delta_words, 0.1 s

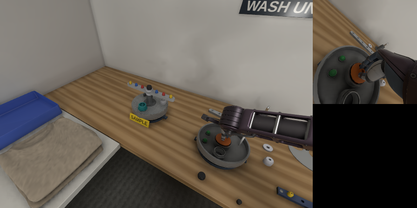R 271 453 353, 2 100 -1, 66 -1 75, 7, tips 13 27 104, 20 46 105, 5 47 105, -8 36 47, -18 35 43. Base. Camera 540, 0 63 78, 100 0 0

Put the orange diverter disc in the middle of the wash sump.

R down 6 away 1 tipright 1 close 7t501511497i499494497m500494497r500500500l501499500 B500500500
